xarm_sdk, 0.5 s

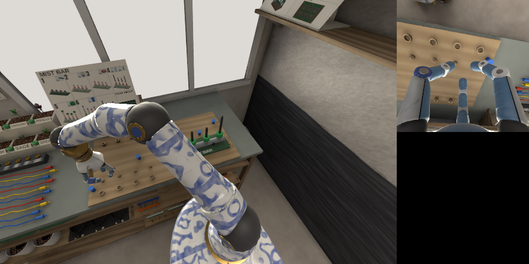R 435 405 892, 0 0 -100, 35 94 0, 35, tips 0 -26 147, 22 13 146, -23 13 147. Base. Camera 14 125 1514, 62 -22 -75, -34 -94 0
arm.set_servo_cartesian([435.5, 405.1, 891.6, -179.9, 0.1, 159.7])
arm.set_gripper_position(212)
arm.move_thumb(0.0, -25.9, 146.8)
arm.move_index(21.8, 12.5, 146.4)
arm.move_middle(-22.5, 13.1, 146.6)
base.move(0.0, 0.0, 0.0)

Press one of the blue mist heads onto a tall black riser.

arm.set_servo_cartesian([451.6, 495.3, 838.8, -180.5, 0.5, 169.2])
arm.set_gripper_position(215)
arm.move_thumb(0.0, -26.1, 146.8)
arm.move_index(22.1, 12.8, 146.5)
arm.move_middle(-22.8, 13.1, 146.7)
